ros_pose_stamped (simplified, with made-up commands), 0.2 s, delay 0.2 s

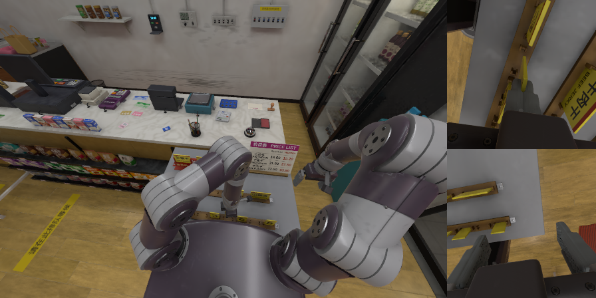R 345 -321 325, 1 0 -100, 0 -100 0, 94. L 252 0 117, 1 -1 -100, 99 16 1, 4. Base. Camera 18 6 915, 63 7 -78, 11 -99 0
right_pose: {position: {x: 0.3445, y: -0.3207, z: 0.3248}, orientation: {x: -1.000, y: 0.000, z: -0.004, w: 0.000}}
right_gripper: {position: 0.0940}
left_pose: {position: {x: 0.2524, y: -0.0003, z: 0.1171}, orientation: {x: 0.648, y: 0.762, z: 0.000, w: 0.006}}
left_gripper: {position: 0.0037}
base: {forward: 0.0000, left: 0.0000, turn_left: 0.000}

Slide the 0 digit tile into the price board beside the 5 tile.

right_pose: {position: {x: 0.3434, y: -0.3204, z: 0.3250}, orientation: {x: -1.000, y: 0.000, z: -0.004, w: 0.000}}
left_pose: {position: {x: 0.2677, y: 0.0012, z: 0.1939}, orientation: {x: 0.694, y: 0.720, z: 0.002, w: 0.004}}
left_gripper: {position: 0.0000}
base: {forward: 0.0001, left: 0.0000, turn_left: 0.000}
